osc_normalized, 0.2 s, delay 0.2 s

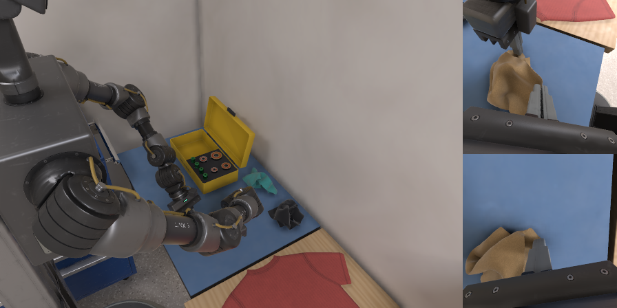R 507 -46 16, 1 6 -100, 0 -100 -6, 0. L 409 44 65, 21 -58 -79, -97 -20 -11, 2. Base. Camera 88 -672 1072, 41 64 -65, 85 -52 3

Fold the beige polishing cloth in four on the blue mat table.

[0.002, -0.013, 0.054, -0.046, 0.011, 0.000, 0.40, 0.000, 0.000, 0.000, 0.000, 0.000, 0.000, 1.00, 0.000, 0.000, 0.000]
